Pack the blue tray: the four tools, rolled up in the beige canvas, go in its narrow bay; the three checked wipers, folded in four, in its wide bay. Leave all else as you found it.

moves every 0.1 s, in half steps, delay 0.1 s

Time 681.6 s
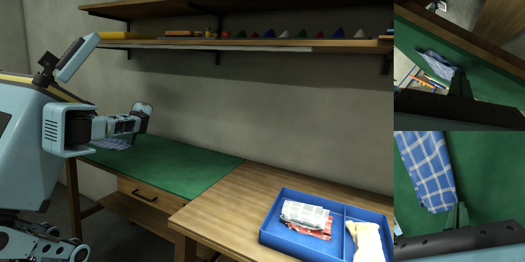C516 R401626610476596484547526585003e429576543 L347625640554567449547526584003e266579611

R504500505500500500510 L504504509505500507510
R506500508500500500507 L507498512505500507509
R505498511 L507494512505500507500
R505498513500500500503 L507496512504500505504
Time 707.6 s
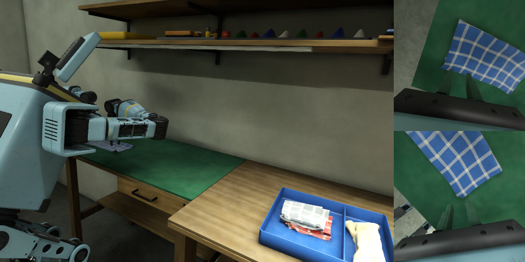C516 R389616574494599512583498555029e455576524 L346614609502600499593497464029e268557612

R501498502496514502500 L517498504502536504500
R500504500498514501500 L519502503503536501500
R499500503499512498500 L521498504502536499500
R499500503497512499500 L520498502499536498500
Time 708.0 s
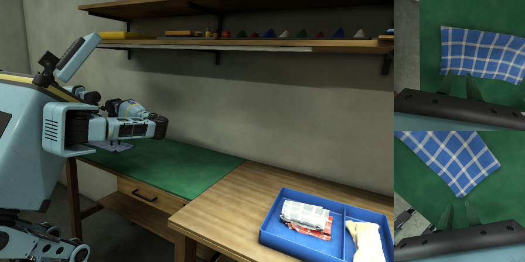C516 R389616574495599510589500546029e454575525 L350614609500600501580500439029e273557613

R500500504498514501500 L520500502499536498500
R499502503500512500500 L520500502501536497500
R499502503500512500503 L520500502501536497500
R499502503498514501500 L520500502500538500500
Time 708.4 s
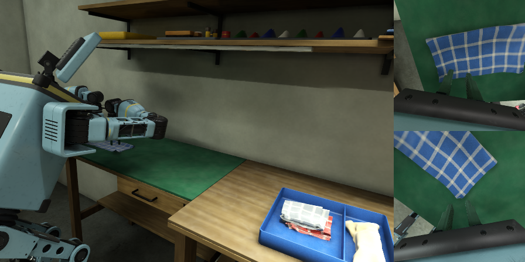C516 R389616575496599510593500538029e453575526 L354613610502600500560499420029e277558613

R501500502498512501500 L520500502500534500500
R501500502500506500500 L513500501499520498500
hold
hold
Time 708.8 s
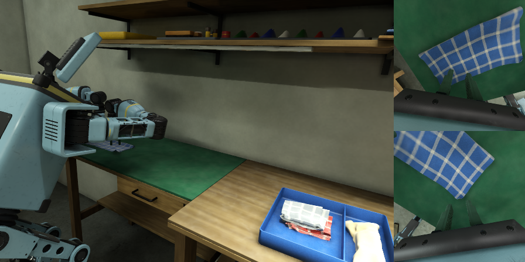C516 R389616576496600509595501531032e453576526 L358613610502600500542499409029e279558614

hold
R500500500499506498500 L510500502502516499500
R501502502499512498500 L519500503502532499500e515494500
R501502502498514501500 L520500502500536500500
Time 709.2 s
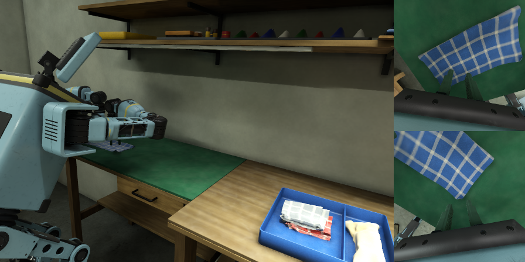C516 R389617576497600509596500528032e452576526 L359613610503600500534499406029e281558614

R501500502498514501500 L520500502500536500500
R499500503499512498500 L522500501501538497500
R499502503499512498500 L521500504501538497500
R499502503500514500500 L520500502499536498500
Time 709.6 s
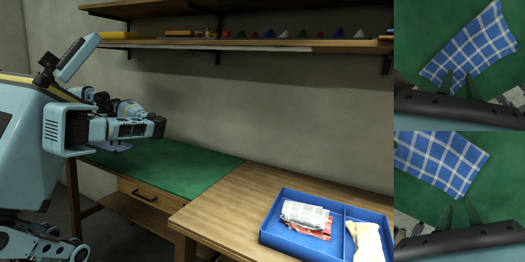C516 R389617576499600508598500518032e452576527 L364613611504600500506499400029e285559614

R500502504498514501500 L522500501499536498500
R500502504498512501500 L520502502502536499500
R499502503500512500500 L520502502502536499500e519500499
R500500500500514500500 L520500500499536498500e521494498
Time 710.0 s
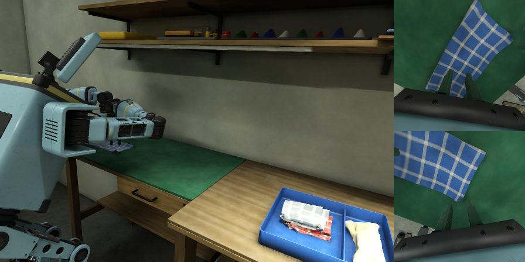C516 R389617577499600507600500508032e451576528 L368614611504600499478500402029e290560613

R500500500499514498500 L522500500499536498500e521496498
R501502502497512499500 L522502500502536499500e521502498
R500504504498512501500 L522504500502538499500
R500502504501512502500 L525504498500538500500
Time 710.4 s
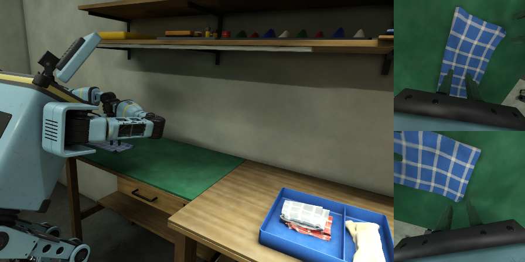C516 R389617577500600506600500498032e450576529 L373614611504600498451500413029e294560613

R499504503501510502500 L525504498500536500500
R501502502498510501500 L526504495500536500500
R501502502498512501500 L524506494501536502500
R499502503501512502500 L524506494501536502500
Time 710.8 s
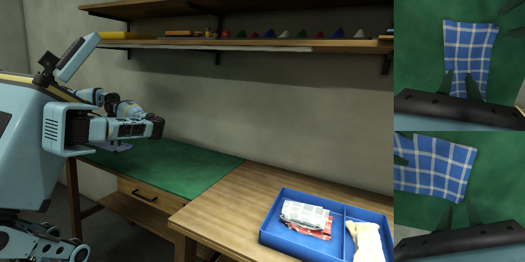C516 R389618578500600506599501489032e450577529 L379615611503600497429500430029e301561612

R499504503501512502500 L526506495501536502503
R500504500499512503500 L526506495501536502500
R501504502498510501500 L524506496500536500500e529498492
R501502502498510501500e499494503 L524506496500536500500
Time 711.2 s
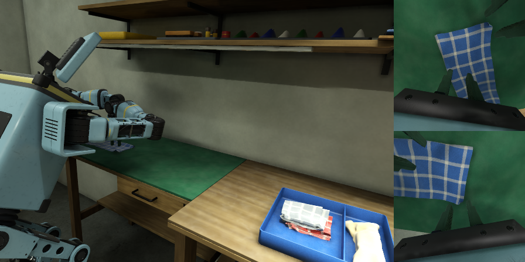C516 R389619578499600505598502480032e450578529 L384616609500600496412499453032e308562610

R499502503501512502500 L524506494501536502500
R501504502501512502500 L526508494501538502500
R501504502498512501500 L526508495500538500500
R499502503498512501500 L526506495500536500500
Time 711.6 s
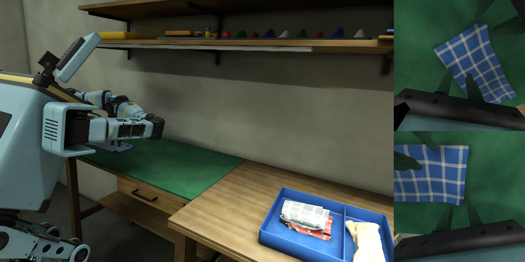C516 R389620579499600505596503472032e450578529 L390618608498600497402498480032e315563608

R499504503501510502500 L524506494501536502500
R501504502501510502500 L524506494501536502500
R501502502499512503500 L526506495501536502500
R499502503498512501500 L526506495500536500500
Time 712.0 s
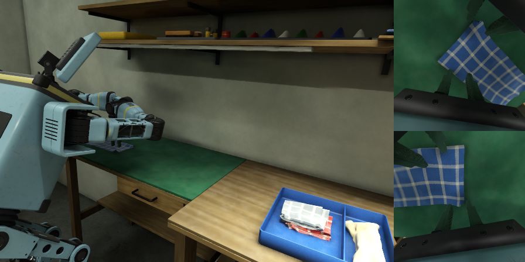C516 R389620579498600505593504463032e449578529 L395619607496600497400496508032e321564604

R501504502500510500500 L524506496500536500500e524496485
R501504502501510502500 L522506495501532502500
R501502502499510503500 L520504496501530502500
R501502502498508501500 L518506497500526500500
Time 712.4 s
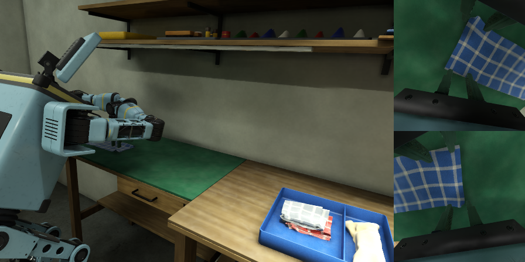C516 R389621580497600504590505456032e449579529 L401620606495600499406495533032e327564601

R499502503500506500500 L514504498500520500500
R498502501500504500500 L510502498500516500500
R500500500500504500500 L508500499502510499500
L506502500502506499500
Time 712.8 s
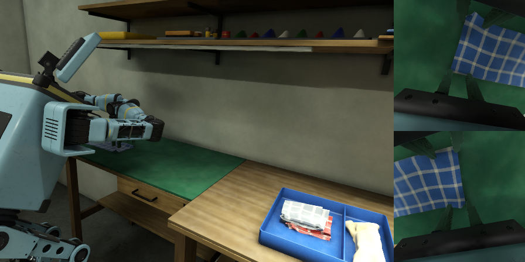C516 R389621580497600504588504452032e449579529 L403621606494600499412495547032e330565599

L502500499500502500500
hold
hold
R503510501 L502510499500502500500
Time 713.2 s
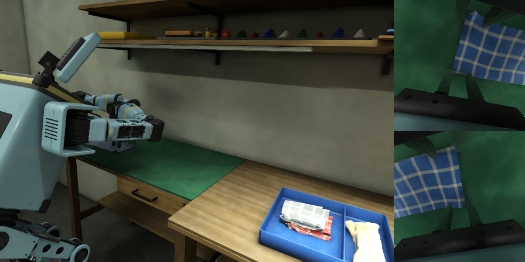C516 R389621580497600504587504451032e449579529 L404621605494600500413495548032e330565599

R503520503501500502503 L506518498500504500500
R506524504503500501500 L507522497500504500500
R506522504 L506522498500504500500
R503520503 L504520498498504501500
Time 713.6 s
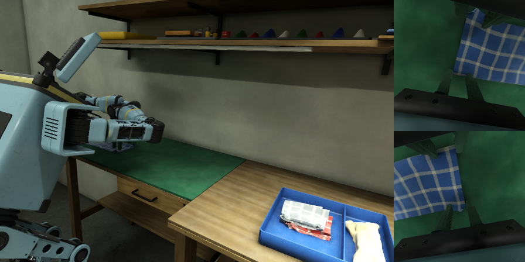C516 R390625581497600505587505451033e450582528 L405625605494600500414495551032e332567598

R503516503 L504516498498504501500
R503508501 L504510498
hold
hold
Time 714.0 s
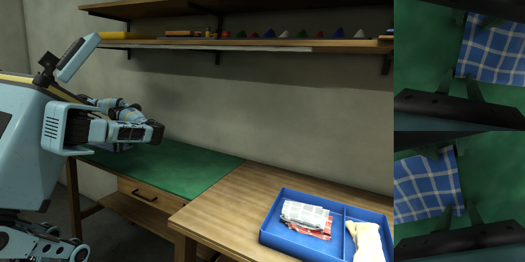C516 R391628581497600505587505451035e450583527 L406628605494600499415495553032e333569597

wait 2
R500502500
R500504500 L500504500
R500506500 L500506500
R500506500 L500508500
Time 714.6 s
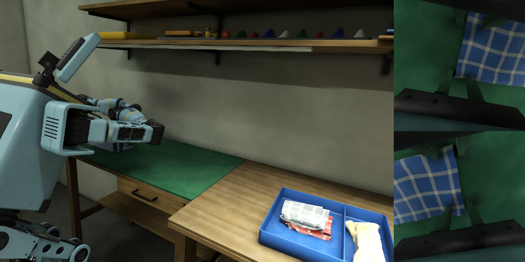C516 R390629581497600505587505451035e450584527 L406629605494600499415495553032e333569597

R500506500 L500506500
R500508500 L498508501
hold
L498506501501500502500
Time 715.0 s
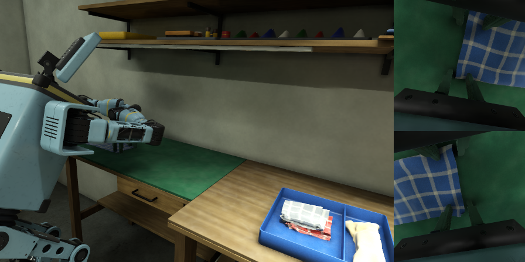C516 R390629581497600506587506451035e450584527 L406629605495600499415496553032e332569597

R500506500
L498508501
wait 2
R498506501500500500495 L498508501500500500495
R496508502 L496508502
